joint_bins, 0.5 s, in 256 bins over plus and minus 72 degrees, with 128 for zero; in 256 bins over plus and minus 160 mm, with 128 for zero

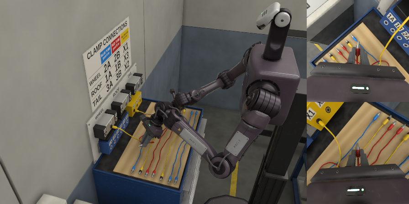R joints 29 24 -60 100 8 -94 95, 527 -105 86, 49 -32 -81, -69 -71 -14, 13. L joints 18 20 -24 104 -7 -100 72, 555 221 146, 37 33 -87, 68 -74 1, 13. Torso joints 945. Base. Camera 233 1131 1085, 23 -78 -58, -96 -29 0

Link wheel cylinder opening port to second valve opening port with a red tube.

127 124 123 136 114 145 124 1 126 113 142 138 116 129 94 0 128 128 128 128
